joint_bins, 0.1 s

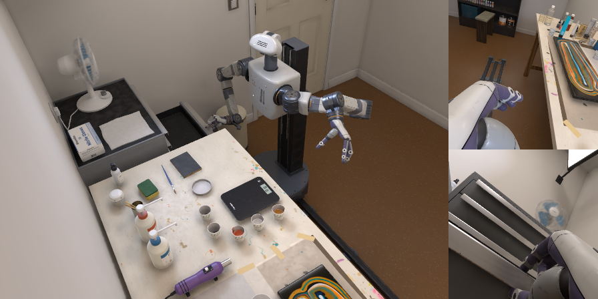R joints 2 60 -82 103 -99 -93 137, 353 -290 66, 94 0 -33, 33 0 94, 9, tips 16 30 124, 15 64 125, 6 45 62, -10 43 56, -22 42 51. L joints 85 129 -46 112 70 -86 106, 239 699 556, 72 20 -66, 32 -95 7, 96, tips 15 12 123, 21 -106 124, 4 -106 125, -13 -107 122, -28 -104 102. Torso joints 531. Base. Camera 1068 1467 1614, -31 -67 -68, -87 49 -8

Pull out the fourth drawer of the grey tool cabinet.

125 128 127 129 126 125 127 0 128 128 128 128 128 128 128 128 128 128 128 128 128 128 128 128 128 128 128 128 128 128 255 128 128 128 128 128 128 128 128 128 128 128 128 128 128 128 128 128 128 128
